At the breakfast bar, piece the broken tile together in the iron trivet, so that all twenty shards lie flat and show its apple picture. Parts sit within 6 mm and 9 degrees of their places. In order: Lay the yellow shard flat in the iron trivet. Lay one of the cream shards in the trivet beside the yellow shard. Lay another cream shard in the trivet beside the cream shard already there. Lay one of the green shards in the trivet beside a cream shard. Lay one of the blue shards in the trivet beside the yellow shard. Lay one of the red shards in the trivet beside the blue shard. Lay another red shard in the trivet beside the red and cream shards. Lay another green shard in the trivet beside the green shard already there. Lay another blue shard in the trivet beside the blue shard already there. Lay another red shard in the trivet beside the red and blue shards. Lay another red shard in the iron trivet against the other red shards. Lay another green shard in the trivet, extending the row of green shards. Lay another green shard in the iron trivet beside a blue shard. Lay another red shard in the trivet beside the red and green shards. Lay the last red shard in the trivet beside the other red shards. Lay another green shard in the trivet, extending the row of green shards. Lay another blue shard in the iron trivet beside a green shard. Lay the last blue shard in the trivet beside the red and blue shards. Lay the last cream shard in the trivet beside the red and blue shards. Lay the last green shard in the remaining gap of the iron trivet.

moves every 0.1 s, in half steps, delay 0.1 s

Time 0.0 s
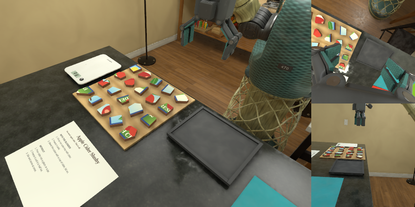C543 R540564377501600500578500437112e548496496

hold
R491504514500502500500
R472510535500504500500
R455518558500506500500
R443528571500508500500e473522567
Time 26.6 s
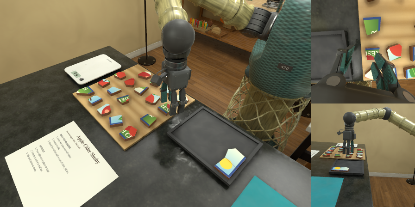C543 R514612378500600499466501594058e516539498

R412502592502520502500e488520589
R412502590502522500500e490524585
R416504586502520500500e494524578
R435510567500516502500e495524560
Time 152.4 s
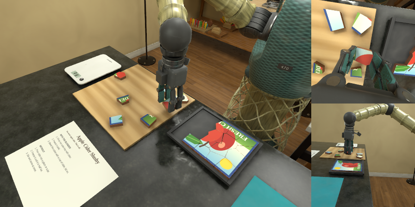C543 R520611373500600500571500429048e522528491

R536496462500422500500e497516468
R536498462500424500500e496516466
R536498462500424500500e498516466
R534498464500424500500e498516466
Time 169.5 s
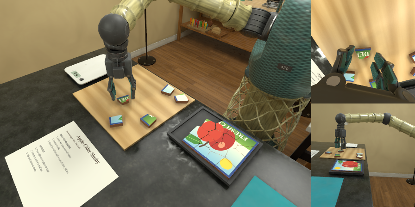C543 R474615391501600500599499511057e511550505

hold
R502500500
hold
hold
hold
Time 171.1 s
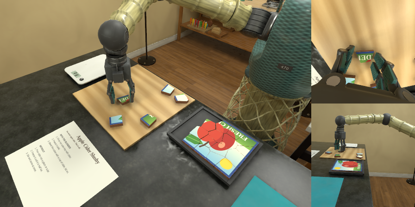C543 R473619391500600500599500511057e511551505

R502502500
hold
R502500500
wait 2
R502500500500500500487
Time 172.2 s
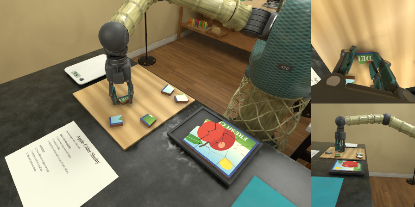C543 R474620391500600500599500511046e511551505

hold
hold
hold
R506484500500502500500
R518470495500506500500
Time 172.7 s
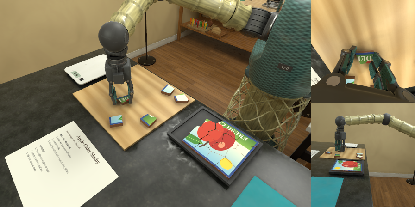C543 R474618390500600500599500510046e511551505

R551464486500522500500e508480498
R589470476502540500500e510474494
R611480469502550500500e511470485
R617486467500552500500e513468481
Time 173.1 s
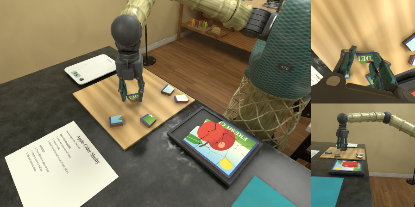C543 R490613386499600500599501485046e513545503

R619492468500554498500e517464477
R621492466500554498500e519462471
R621494466500556498500e520462465
R622496464500556498500e522460461
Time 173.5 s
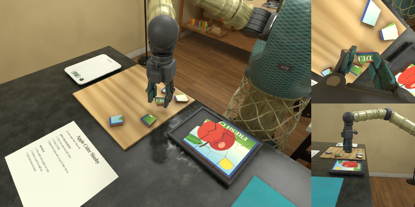C543 R518611377499600500582501443046e517537497

R621496466500554498500e526458455
R621498466498554498500e530458451
R621502466498556498500e534458448
R615504467500554498500e535458444
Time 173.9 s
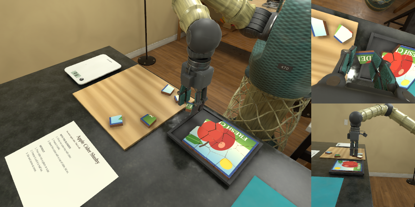C543 R541611370499600500556501417046e523527486

R589510474500540498500e528470453
R557514483500526498500e519484469
R526512493
R506508498500504498500
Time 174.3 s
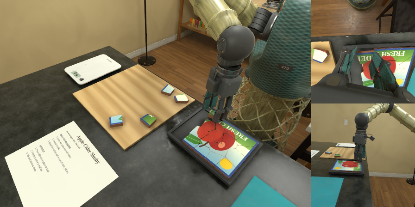C543 R554614366500600501537501407046e528523478

R502504500
hold
hold
hold
hold
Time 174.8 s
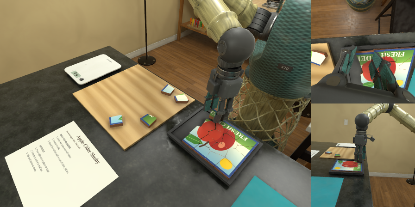C543 R555614366500600501537500407046e528523478

R500500500
R498500500
hold
R500500500
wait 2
R502500500
R500504500
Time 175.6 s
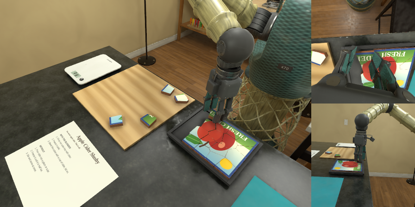C543 R554614366500600501537500407046e528523478

R500508500
R500510500
R502510500
R502510500
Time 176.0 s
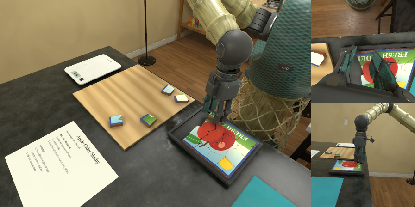C543 R554616366500600501537500407046e527524477

R502508500
R502504498
R502500496
hold
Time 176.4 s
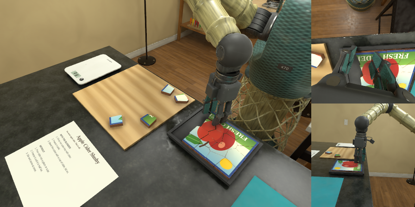C543 R555617366500600501537500407046e527524477

hold
hold
R502500502498500500510
R502500500498500500508
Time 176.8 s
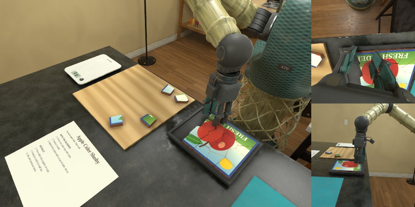C543 R555618366500600500537500407056e527524477

hold
hold
hold
hold
R494484500500496500500e496502504
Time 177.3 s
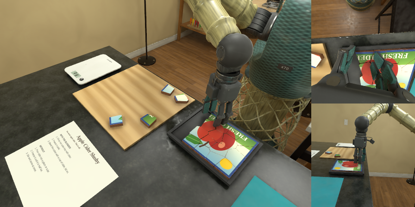C543 R555618366500600500537500407054e527524477

R480472499500490502500e494502510
R444472499500474502500e485516519
R408480496502456500500e475532521
R384488495502446500500e471542521
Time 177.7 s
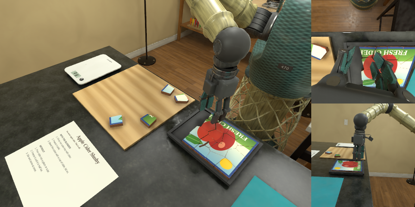C543 R546612365500600500550500413054e524527481

R380496494500442500500e473542517
R382496493500442502500e475542513
R382496493500442502500e478540507
R380500494500442502500e480540501
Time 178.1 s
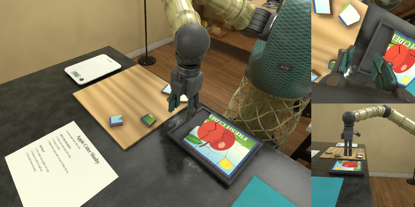C543 R520611365500600500581500442054e519537484

R380502494500442502500e484538497
R380502494500442502500e488536491
R382504493500442502500e489536484
R382504493498442502500e491534478
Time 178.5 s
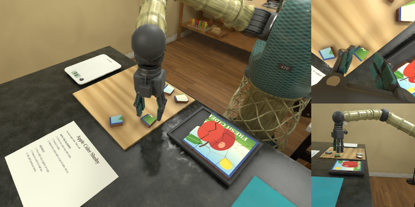C543 R494612364501600500598499482054e515545481

R386508493498444504500e493534474
R414514494500458504500
R448516494500472502500
R478510497500486502500
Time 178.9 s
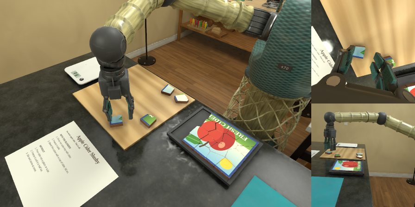C543 R473614364501600500598499517054e514551476

R494506498
hold
hold
R502500500
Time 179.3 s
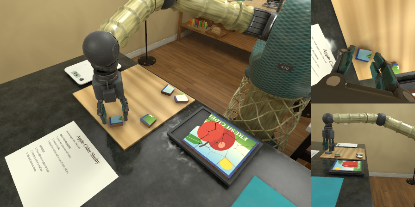C543 R471616364500600500598500521054e514552476

hold
hold
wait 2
R502506500
R502516500
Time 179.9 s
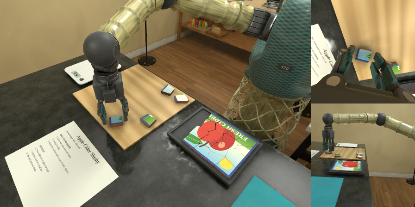C543 R471616364500600500598500521054e514552476

R500518500
R500514498
R502506500
R502502500
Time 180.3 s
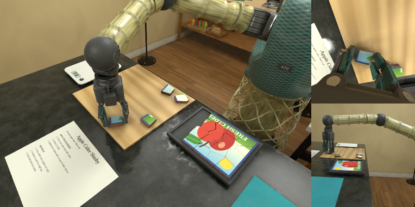C543 R471620364500600500598500521054e514553476

hold
hold
R502500500500500500486
hold
